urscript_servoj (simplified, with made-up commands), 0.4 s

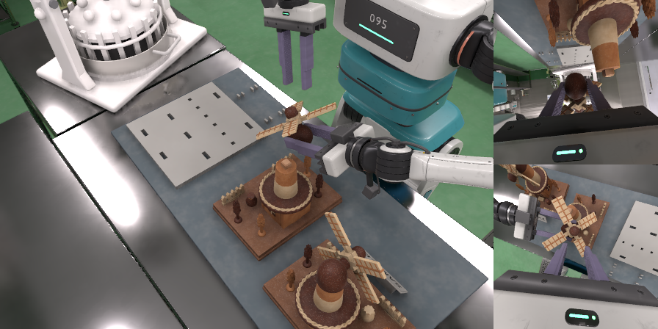R joints 136 33 -102 116 -55 69 70, 360 -32 330, 16 27 -95, 17 -95 -25, 43. L joints 92 61 -103 119 -36 30 -67, 401 26 227, 5 -91 -41, 100 6 -1, 51. Torso joints 360. Base. Camera 910 545 997, -36 -53 -77, -78 62 -6
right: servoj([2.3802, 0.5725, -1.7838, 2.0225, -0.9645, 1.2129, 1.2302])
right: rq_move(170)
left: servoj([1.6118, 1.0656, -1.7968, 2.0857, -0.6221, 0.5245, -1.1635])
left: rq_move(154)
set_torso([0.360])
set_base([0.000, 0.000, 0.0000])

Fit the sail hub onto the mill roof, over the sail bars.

right: servoj([2.4713, 0.6013, -1.7834, 2.0040, -0.7876, 1.5186, 1.1754])
left: servoj([1.9863, 0.8908, -1.9583, 1.9770, -0.7665, 0.7347, -0.8155])
left: rq_move(173)
set_torso([0.358])
set_base([0.000, 0.000, -0.0001])
